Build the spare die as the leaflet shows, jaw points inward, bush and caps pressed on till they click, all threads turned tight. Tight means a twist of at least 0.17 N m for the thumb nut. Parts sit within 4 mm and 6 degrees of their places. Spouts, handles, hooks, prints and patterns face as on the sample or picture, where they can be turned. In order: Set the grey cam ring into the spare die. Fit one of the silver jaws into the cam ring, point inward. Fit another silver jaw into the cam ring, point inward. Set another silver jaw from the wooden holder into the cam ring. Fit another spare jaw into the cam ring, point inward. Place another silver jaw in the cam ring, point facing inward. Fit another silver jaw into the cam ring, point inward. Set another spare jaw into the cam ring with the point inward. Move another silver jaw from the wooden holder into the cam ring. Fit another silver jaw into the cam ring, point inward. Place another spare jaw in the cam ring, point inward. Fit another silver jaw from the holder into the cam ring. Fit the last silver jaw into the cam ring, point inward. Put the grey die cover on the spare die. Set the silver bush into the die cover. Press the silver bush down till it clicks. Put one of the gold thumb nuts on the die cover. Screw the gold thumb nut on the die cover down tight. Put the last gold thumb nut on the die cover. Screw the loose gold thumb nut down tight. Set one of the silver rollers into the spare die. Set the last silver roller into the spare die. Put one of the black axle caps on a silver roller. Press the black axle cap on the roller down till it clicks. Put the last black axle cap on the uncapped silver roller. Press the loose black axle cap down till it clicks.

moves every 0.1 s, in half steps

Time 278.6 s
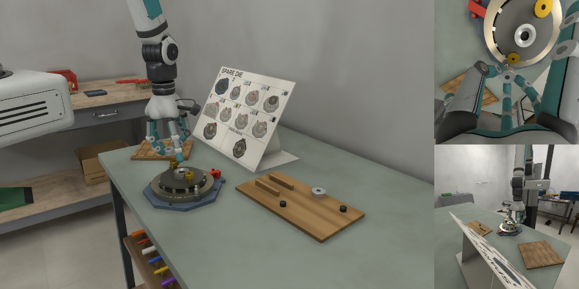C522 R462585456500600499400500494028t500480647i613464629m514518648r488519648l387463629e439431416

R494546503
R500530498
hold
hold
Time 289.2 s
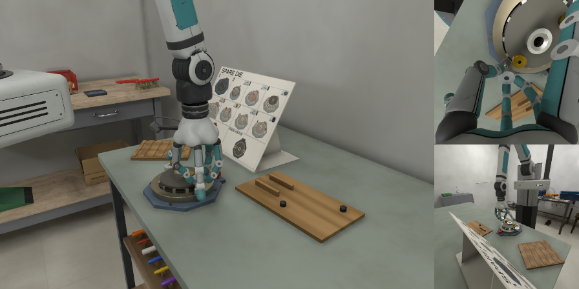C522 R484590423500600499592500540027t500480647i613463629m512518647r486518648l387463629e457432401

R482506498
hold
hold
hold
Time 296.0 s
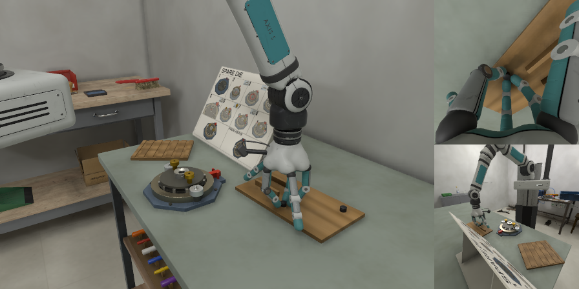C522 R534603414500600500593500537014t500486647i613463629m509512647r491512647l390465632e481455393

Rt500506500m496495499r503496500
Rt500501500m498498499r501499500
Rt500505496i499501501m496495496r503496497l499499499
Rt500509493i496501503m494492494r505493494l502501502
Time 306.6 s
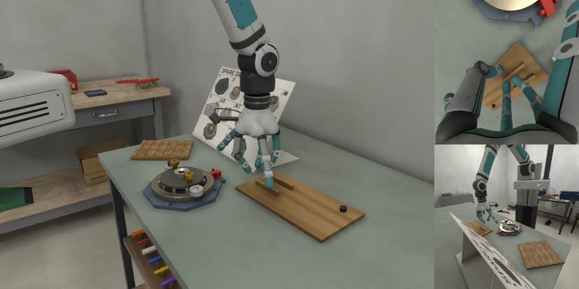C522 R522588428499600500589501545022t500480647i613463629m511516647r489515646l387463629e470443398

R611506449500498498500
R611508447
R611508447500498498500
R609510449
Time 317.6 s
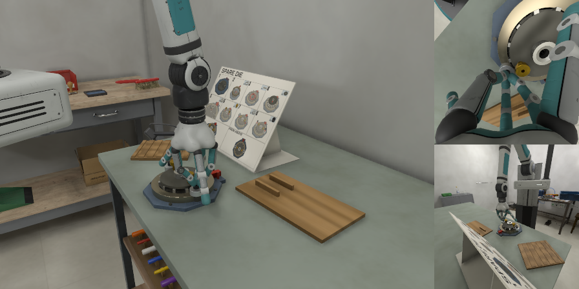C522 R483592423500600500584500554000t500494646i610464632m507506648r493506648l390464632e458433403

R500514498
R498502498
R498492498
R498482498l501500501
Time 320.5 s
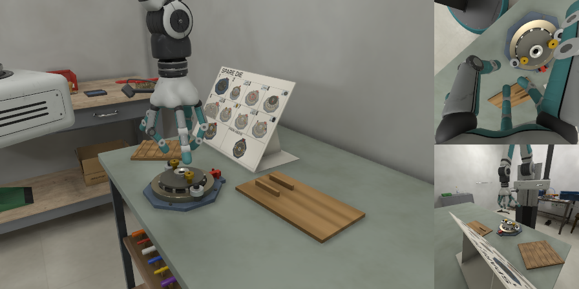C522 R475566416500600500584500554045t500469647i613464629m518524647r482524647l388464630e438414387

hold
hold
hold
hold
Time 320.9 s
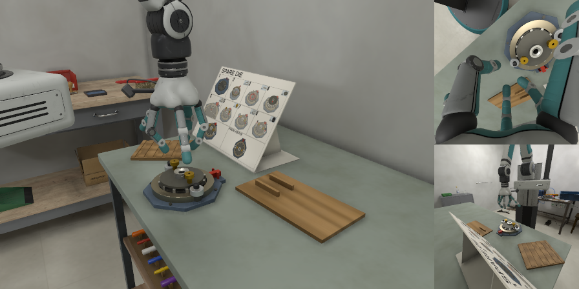C522 R475566416500600500584500554045t500469647i613464629m518524647r482524647l387463629e438414387

hold
hold
hold
hold
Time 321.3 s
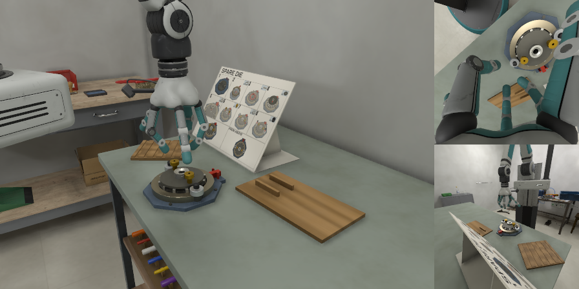C522 R475566416500600500584500554045t500469647i613464629m518524647r482524647l387463629e438414387

done
